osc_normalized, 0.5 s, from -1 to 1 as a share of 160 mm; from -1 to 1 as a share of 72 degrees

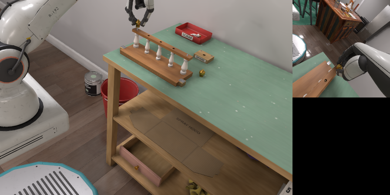R 690 139 968, -1 0 -100, -43 90 1, 16, tips 21 46 176, 34 84 178, 9 84 177, -14 60 79, -31 60 72. Camera -98 -655 1462, 58 50 -64, 72 -69 11

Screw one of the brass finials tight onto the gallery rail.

[0.002, -0.002, -0.061, -0.006, 0.006, -0.014, 0.99, 0.000, 0.000, 0.000, 0.000, 0.000, 0.000, 0.000, 0.000, 0.000, 0.000, 0.000, 0.000, 0.000, 0.000, 0.000]
